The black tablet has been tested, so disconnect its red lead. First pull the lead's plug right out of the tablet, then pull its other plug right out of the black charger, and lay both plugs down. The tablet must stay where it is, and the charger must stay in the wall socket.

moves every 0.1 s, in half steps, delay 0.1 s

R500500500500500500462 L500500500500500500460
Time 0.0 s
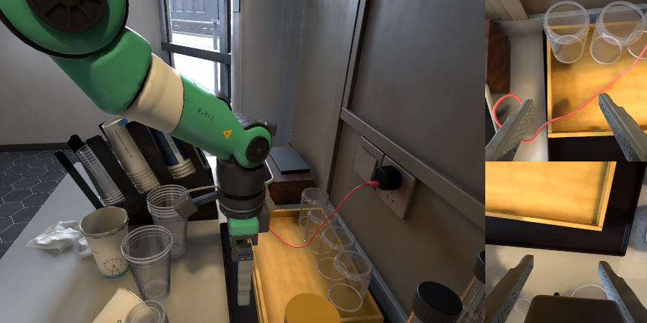C527 R499602336500600500514500401080e463498311 L515601396547588507514500401080e437512385

R501504501503496497500 L497496497500498497460
R506510503506490492500 L494490492500496492460
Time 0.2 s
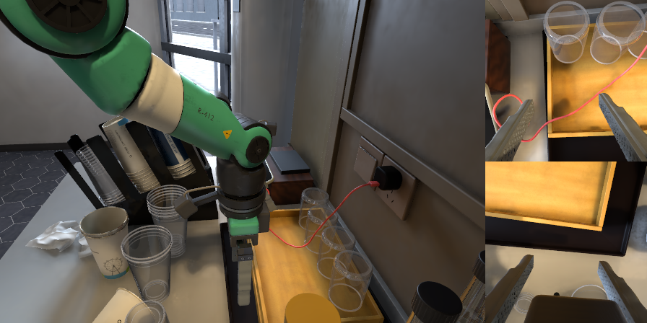C527 R499602336501600500514500401066e463498311 L515601396548588507514500401068e436512385

R508514506508482486500 L486478483500494486460
R507516507511474477500 L480464475499490479460
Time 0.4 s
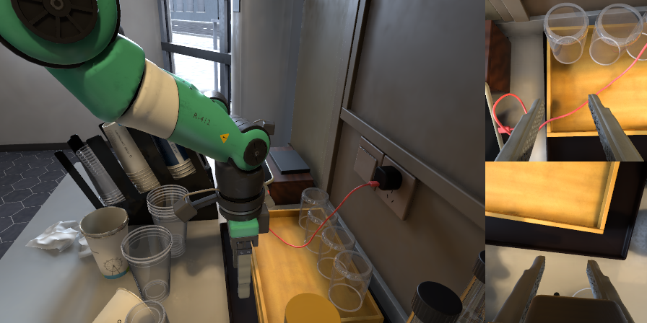C527 R500603337504600503519502402042e460501309 L514600395551586508516499401040e432513384

R506514508514468475500 L472450466496488476460
R500508506514464472500 L465440459493488473500
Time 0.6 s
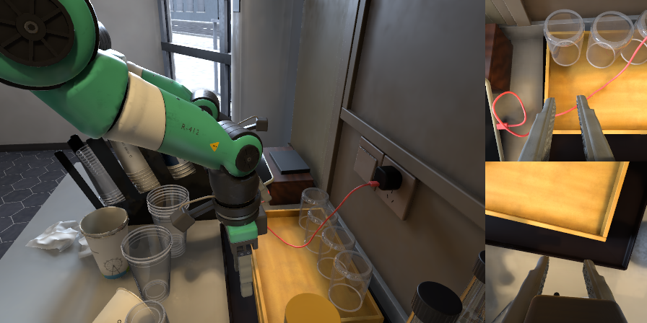C527 R500605337511599507528504404042e455506305 L512596392556582509519497402011e424516382

R494498503514464472500 L463430455489488472500
R487490501514464472500 L459420451486488472500
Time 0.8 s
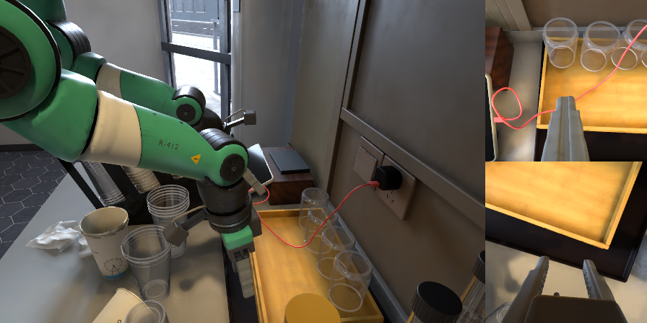C527 R500605338518598513539505408042e448510301 L509590388562578508522493403000e415517381

R479480499513464470500 L456414448483490475500
R472470497511462472500 L453412448480490475500
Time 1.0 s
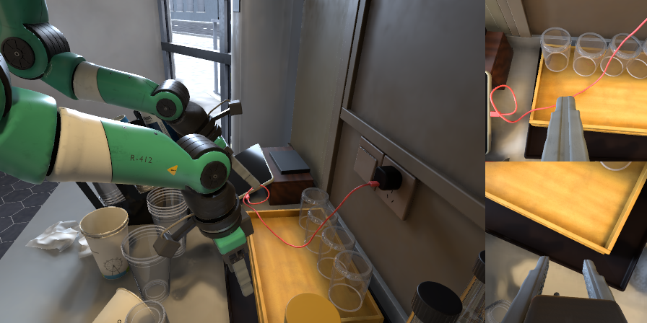C527 R499604338524595519549505413042e441514296 L505583384568573507525487404000e406517381

R465460496511462472500 L455410449477492477500
R459452493511462472500 L455410449476492479500
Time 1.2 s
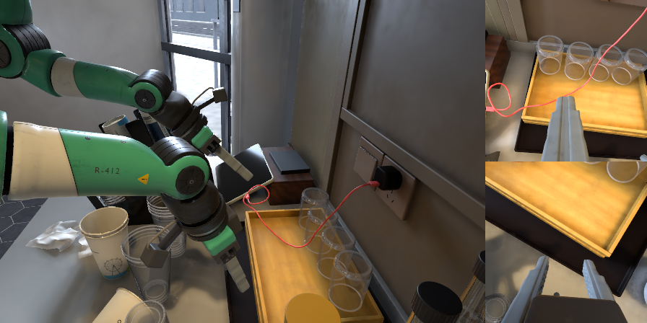C527 R496600338530592525559503419042e433516290 L501575380572569505526479406000e398517382

R452442492511462472500 L455408449475492480500
R445434490510462473500 L452408449473494482500
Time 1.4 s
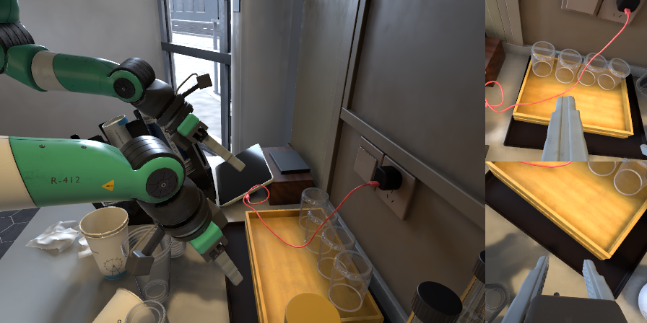C527 R492596337534589531568500427042e425517284 L497567375576565501527471408000e391515383

R438424492510462473500 L452408452472494483500
R432416492508462475500 L450408453469496486500
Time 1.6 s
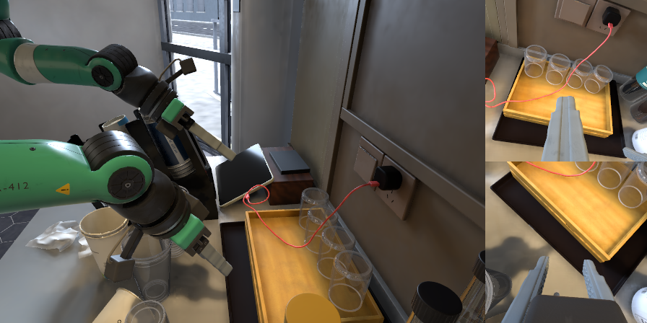C527 R486589336537585537576496435042e417517278 L492559371579561498527462412000e385514386

R426408492510460476500 L449408455467496487500
R422402493510460476500 L449408455465496490500
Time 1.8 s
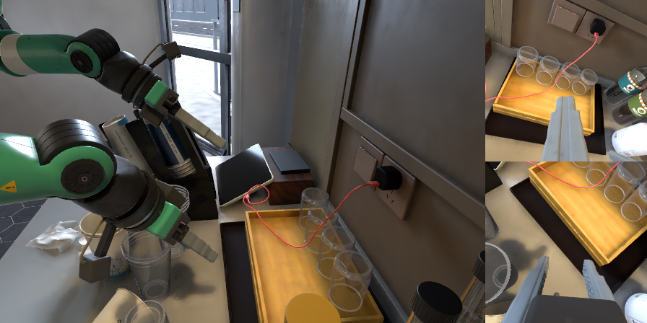C527 R480581335539581544582491444042e410516273 L488551367581558493527453416000e380511389

R428408493510464479500 L452416460467496493500
R438420497508470483500 L462430467472498494500
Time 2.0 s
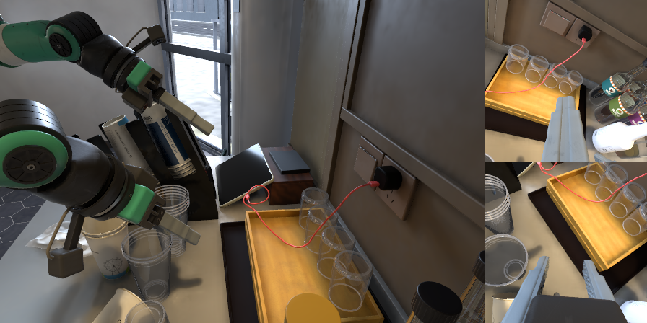C527 R473573335539577550587487453042e402513267 L484544364582556488527444422000e376509393

R459446499506478489500 L473452479480500494500
R477472500 L486474489489500497500
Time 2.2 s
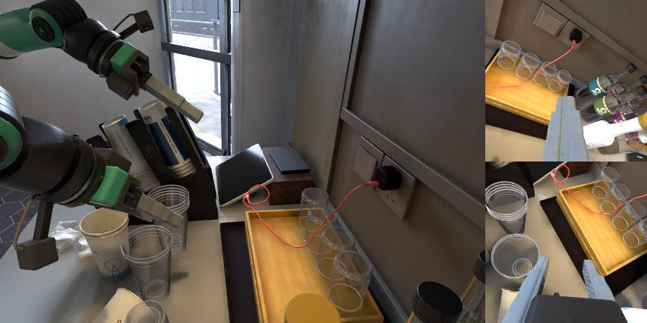C527 R469567334538575554590484460042e398511264 L481539362583554485526438426000e374508396

hold
R499498501
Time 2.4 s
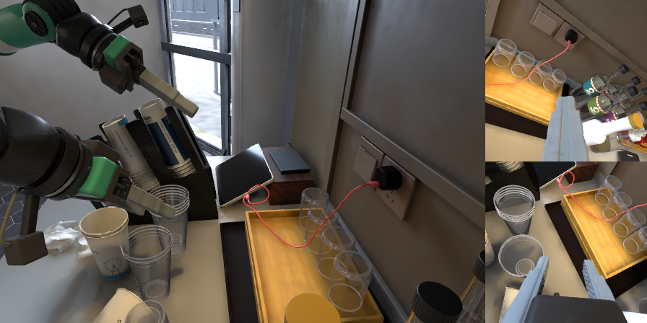C527 R468566334537574556591483462042e397511263 L480537361583553484526437427000e373507397

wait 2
R500506500 L500506500
R500518500e499518501 L500518500e500518500
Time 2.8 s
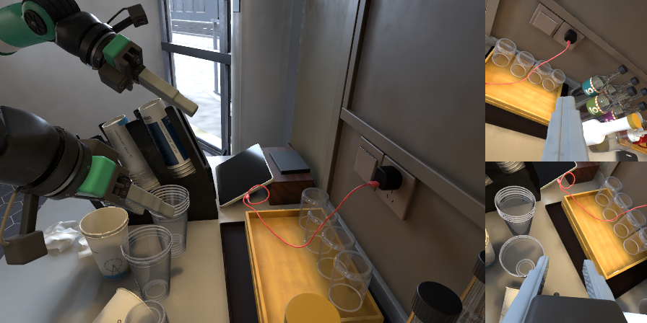C527 R468566334537574556591483462042e397511263 L480537361583553484526436427000e373507397

R500536500e499536501 L500536500e500536500
R500552500e500550500 L500552500e500550500
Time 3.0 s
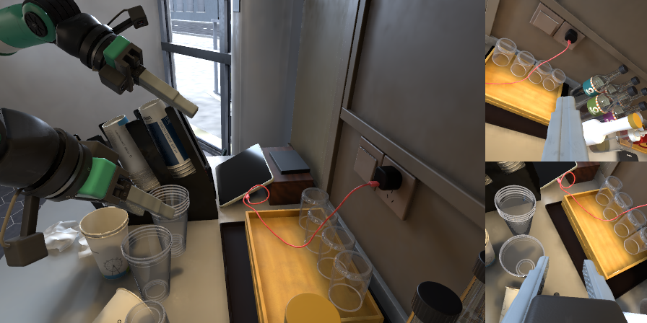C527 R468568334537574556591483462042e397513263 L480539361583553484526437427000e373509397

R500560500e500552500 L500560500e500552500
R500560500e500552500 L500560500e500552500
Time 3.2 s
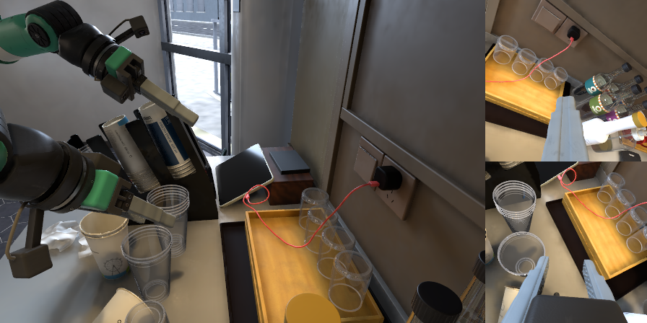C527 R468573334537574556591483462042e398518263 L480544361583553484526436427000e373514397

R500556500e500552500 L500556500e500552500
R500552500e500552500 L500554500e500552500
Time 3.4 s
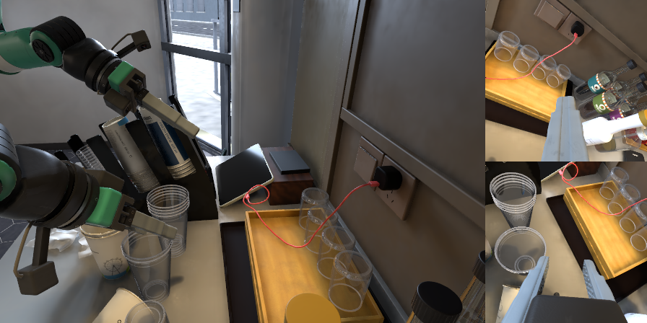C527 R468578334537574556591483462042e398522263 L480549361583553484526436427000e373519397

R500546500e499552499 L500546500e500552500
R500532500e497544500 L500532500e500546500
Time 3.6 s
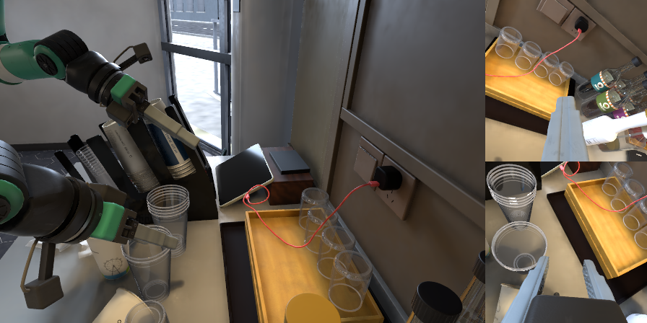C527 R468582334537574556591483462042e398527263 L480554361583553484526436427000e373523397

hold
hold
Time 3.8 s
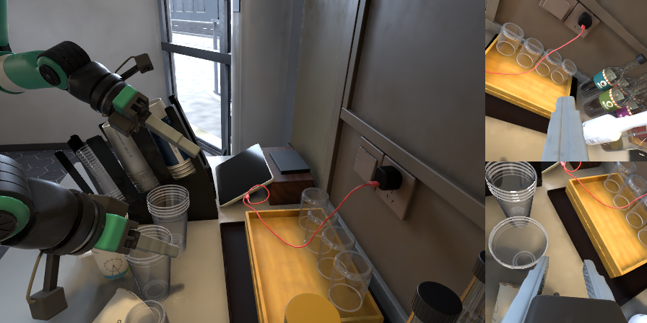C527 R468585334537574556591483462042e397530263 L480557361583553484526437427000e373526397

hold
hold
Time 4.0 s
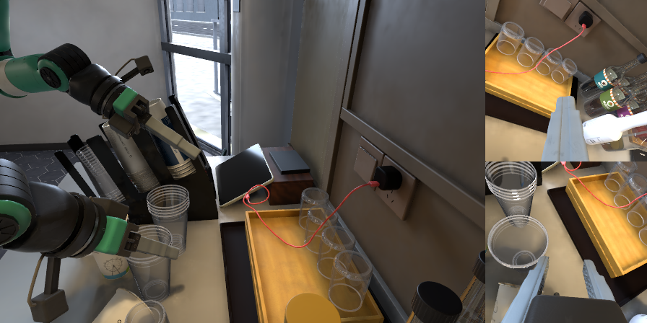C527 R468585334537574556591483462042e397530263 L480557361583553484526436427000e373527397

hold
B503504500
B510511500
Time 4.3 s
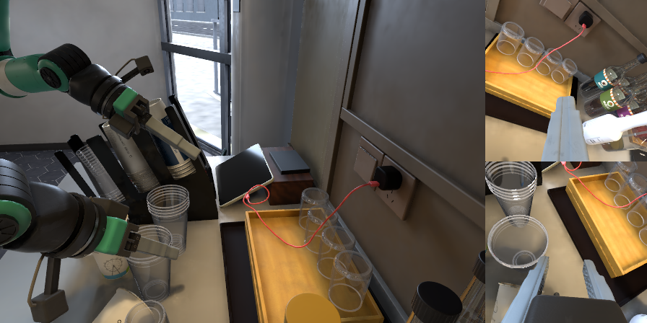C527 R468585335537574556591483462042e398530264 L480557361583553484526436427000e374526397

B517519500
B524527500
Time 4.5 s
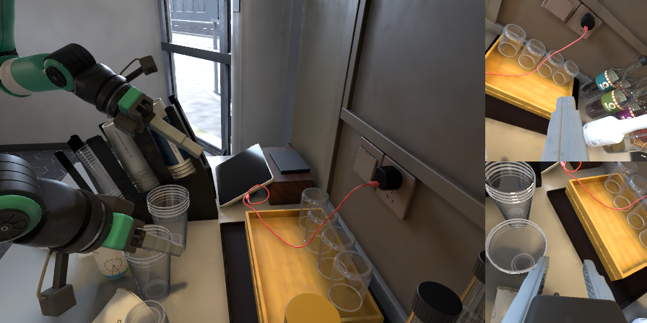C527 R471585339537574556591483462042e400530268 L483557366583553484526436427000e377526402

B529534499
B534539499
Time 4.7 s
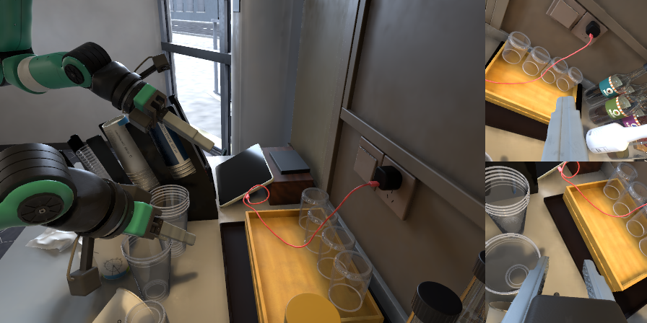C527 R476585347537574556591483461042e405530276 L488557374583553484526436427000e382526410

B539544499
B542547500
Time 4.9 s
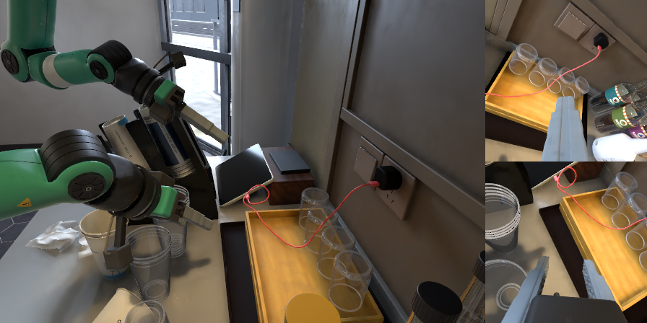C527 R483585357537574556591483461042e412530286 L495557384583553484526436427000e389526420

B544550500
B545551499
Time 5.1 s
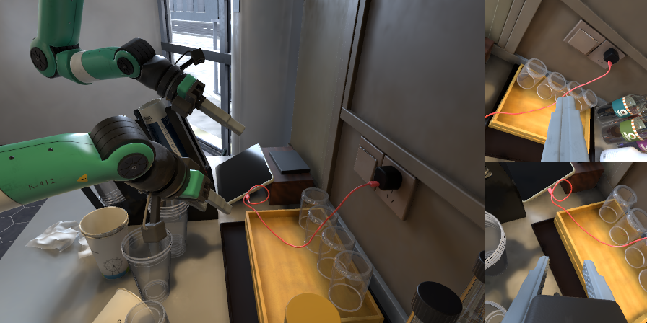C527 R491585369537574556591483461042e420530298 L503557396583553484526436427000e396526432

B546551499
B544550499
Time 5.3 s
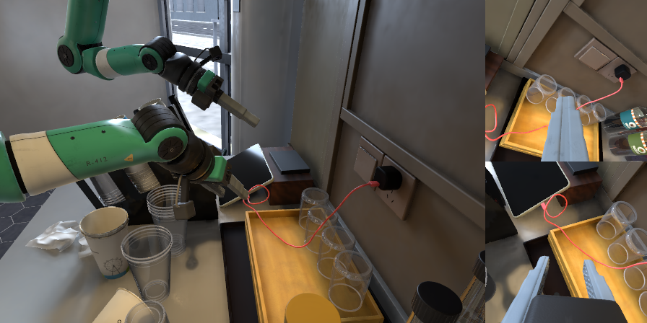C527 R499585381538574556591483461042e428530310 L511557408583553483526437427000e405526444

B542548499
B538544499
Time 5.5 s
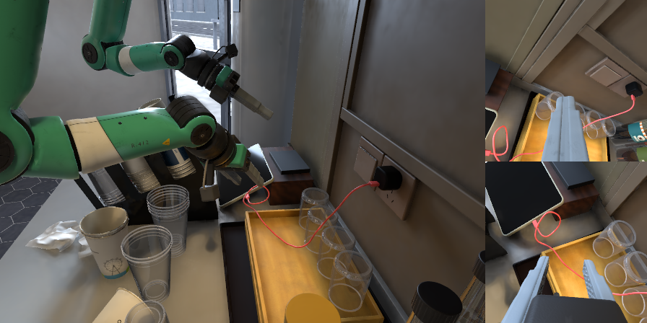C527 R507585393538574556591483461042e436530322 L519557420583553483526437427000e413526456

B534539500
B529533500
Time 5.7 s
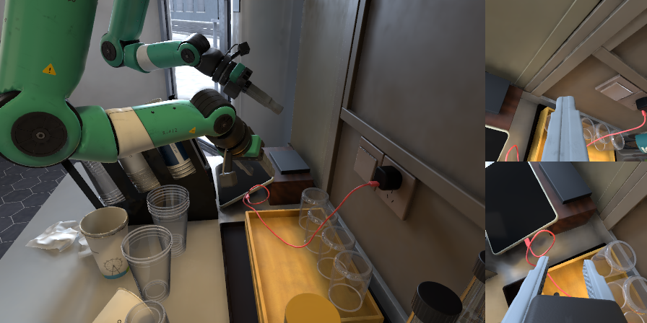C527 R513585403538574556591483461042e442530332 L525557429583553483526437427000e419526466

B524526500
B517519500
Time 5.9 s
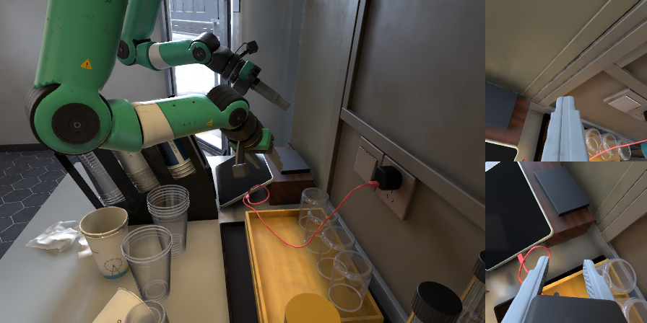C527 R518585410538574556591483461042e447530339 L530557436583553483526437427000e424526472

B510511500
hold
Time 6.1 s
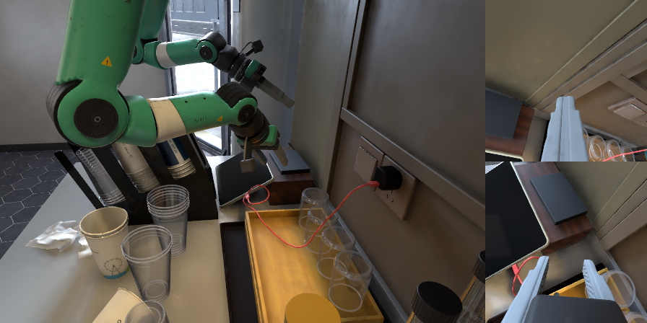C527 R520585413538574556591483461042e449530342 L532557439583553483526437427000e426526475

hold
hold
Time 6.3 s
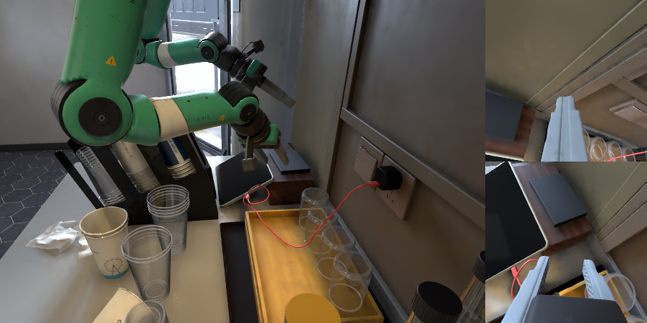C527 R520585412538574555591483461042e449530342 L532557439583553483526436427000e426526475

hold
hold
R493510501497496500500 L489516503504504504500
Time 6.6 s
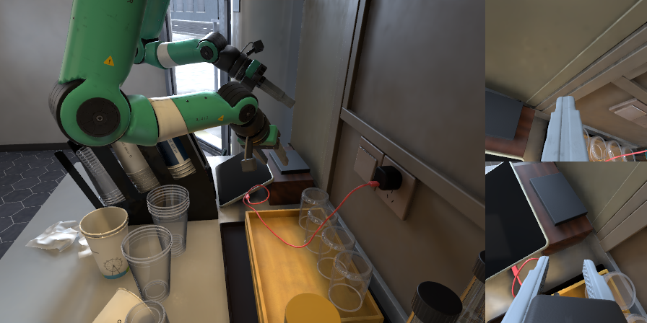C527 R520585412538574556591483461042e449530342 L532557439583553483526436427000e426526475

R484520501494490500500 L476536507510508510500
R473532504490482499500 L458562514518514518500
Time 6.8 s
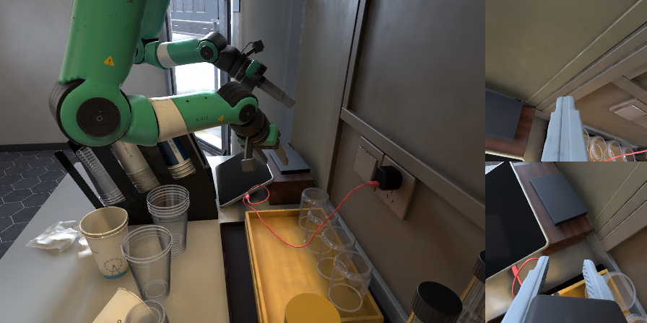C527 R519586412537575555591483462042e449530341 L531558439582554483526438426000e424526475

R467540504489478497500 L446580523525518523500
R463544506487474499500 L438592531528520525500
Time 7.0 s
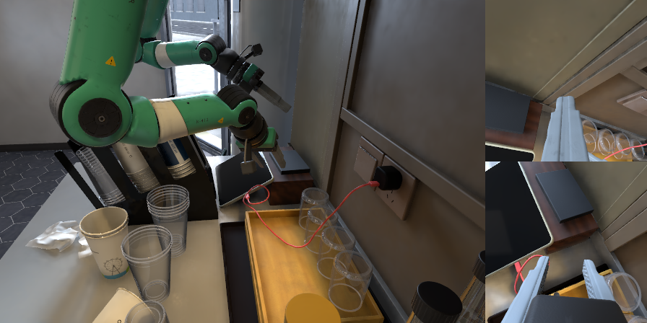C527 R517589413534576555593481468042e450530341 L528564441579559483526444421000e422525474

R463544503487474499500 L436596538530518524500
R463544503486474497500 L435598545533516524500
